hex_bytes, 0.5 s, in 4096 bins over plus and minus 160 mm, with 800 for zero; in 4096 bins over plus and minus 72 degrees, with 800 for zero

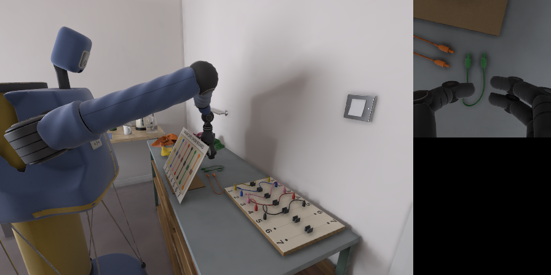R 4 484 1153, 0 100 0, -51 0 86, 22, tips 0 -23 159, 15 22 160, -15 22 160. Base. Camera 566, 0 29 96, 100 1 0

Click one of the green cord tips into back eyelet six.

80480883F7FE801809DB0800800800800800800800800800800800800
